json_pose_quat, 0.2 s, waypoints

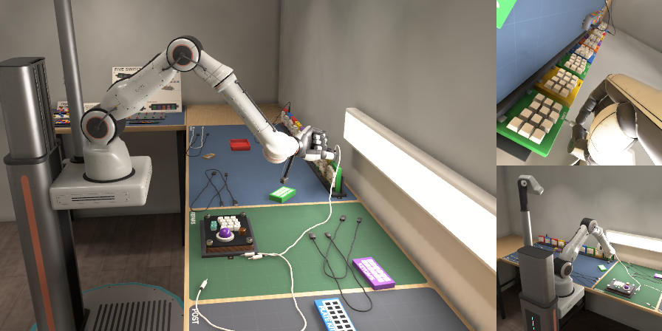R 864 34 136, 98 0 -20, 0 100 -2, 0, tips 26 53 155, 26 76 157, 10 64 88, -14 62 78, -32 60 71. Base. Camera 347 -1446 659, 12 93 -35, 99 -13 1
{"arm": {"position": [0.864, 0.034, 0.136], "rotation": [0.631, -0.008, 0.776, -0.009], "gripper": 0.000, "thumb": [0.026, 0.053, 0.155], "index": [0.026, 0.076, 0.157], "middle": [0.010, 0.064, 0.088], "ring": [-0.014, 0.062, 0.078], "little": [-0.032, 0.060, 0.071]}, "base": [0.000, 0.000, 0.000]}

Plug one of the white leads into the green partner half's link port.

{"arm": {"position": [0.863, 0.033, 0.134], "thumb": [0.028, 0.072, 0.144], "index": [0.029, 0.061, 0.148], "middle": [0.010, 0.064, 0.089], "ring": [-0.014, 0.062, 0.079], "little": [-0.031, 0.060, 0.072]}}
